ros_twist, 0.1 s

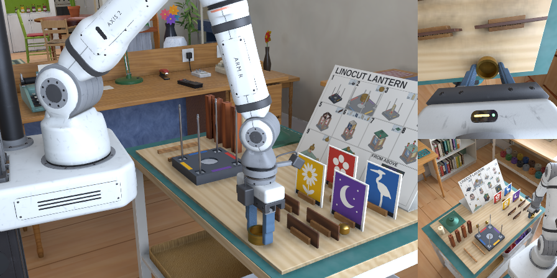R 382 -272 848, 0 0 -100, 10 -99 0, 49. Base. Camera -30 -1060 1368, 34 88 -33, 93 -37 -3

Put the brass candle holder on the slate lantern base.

twist: {linear: {x: 0.000, y: 0.000, z: 0.059}, angular: {x: 0.00, y: 0.00, z: 0.00}}
gripper: {position: 0.039}
cmd_vel: {linear: {x: 0.000, y: 0.000}, angular: {z: 0.00}}
